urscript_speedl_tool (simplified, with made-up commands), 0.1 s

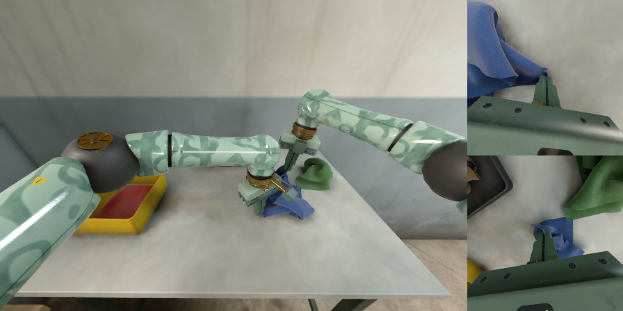R 189 317 443, -16 99 1, 95 16 -25, 2. L 77 388 317, 5 100 3, -87 6 -50, 2. Base. Head 0 32. Camera 1243, 0 52 85, 100 0 0

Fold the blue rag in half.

right: speedl(in_tool([-0.007, -0.001, -0.027, 0.00, 0.01, 0.08]), a=5)
right: rq_move(250)
left: speedl(in_tool([-0.006, 0.003, -0.049, 0.00, 0.00, 0.00]), a=5)
left: rq_move(255)
set_base([0.000, 0.000, 0.00])
set_head([0.00, 0.00])
